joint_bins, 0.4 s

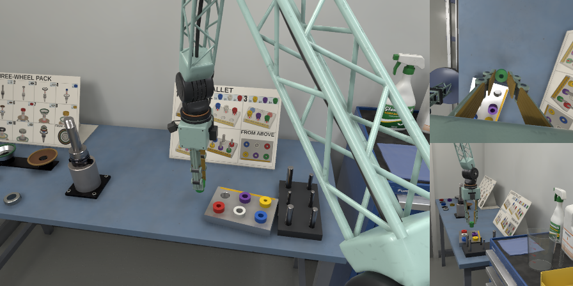R joints 57 49 111 0 19 -57, 430 -609 91, 1 -1 -100, 0 -100 1, 36. Torso joints 232. Base. Camera 216 220 816, 16 -81 -56, -98 -17 -2

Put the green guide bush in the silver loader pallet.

145 123 145 128 117 111 39 128 128 128 128
